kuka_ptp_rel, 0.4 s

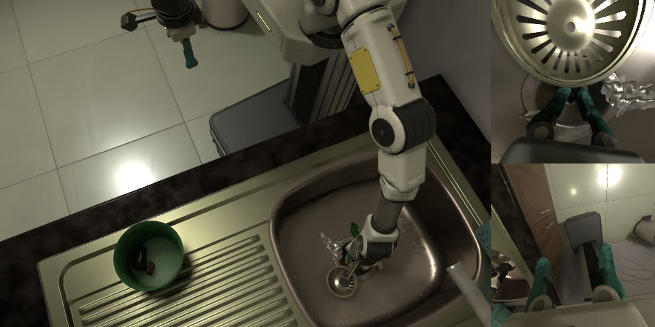R joints -33 19 9 117 -4 44 44, 334 60 1065, 0 0 -100, 0 -100 0, 72. L joints 86 103 12 56 -31 23 -52, 143 572 647, 0 0 -100, 14 -99 0, 8. Torso joints 763. Camera 494 602 1780, -19 -33 -92, -87 49 1

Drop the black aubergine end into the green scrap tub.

R: PTP_REL {A1 0.16, A2 -0.18, A3 0.00, A4 0.27, A5 0.09, A6 -0.15, A7 -0.21}
L: PTP_REL {A1 -0.18, A2 -5.18, A3 -1.10, A4 6.84, A5 0.06, A6 -1.79, A7 1.65}
L: GRIP(6.2)
